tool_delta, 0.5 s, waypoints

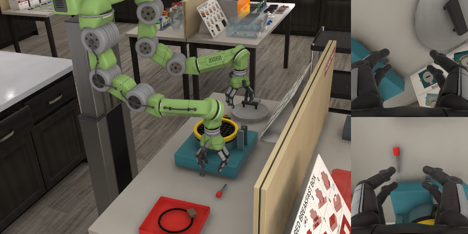R 81 974 1377, -1 100 1, -90 -1 44, 53, tips 18 -35 147, 18 35 146, -18 35 146, -18 -35 146. L 256 957 1880, 0 100 -1, 92 0 39, 80, tips 18 48 147, 18 -48 147, -18 -48 147, -18 48 147. Base. Camera 1092, -3 48 88, 100 7 0

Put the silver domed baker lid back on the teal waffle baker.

R554462566501501500501t500500500i500500500m500500500r500500500 L569594526499500435500t500500500i500500500m500500500r500499500 B500500500
